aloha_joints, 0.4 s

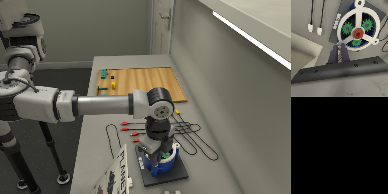R joints 83 92 -92 83 -88 88 -133, 679 -393 93, 0 -1 -100, 74 67 0, 11. Torso joints 635. Base. Camera 587 -802 641, 11 80 -59, 99 -12 2
[1.450, 1.606, -1.607, 1.444, -1.541, 1.535, -2.316, 0.10, 0.635, 0.000, 0.000, 0.000]

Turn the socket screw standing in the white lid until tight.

[1.449, 1.613, -1.617, 1.442, -1.531, 1.529, -1.388, 0.00, 0.635, 0.000, 0.000, 0.000]
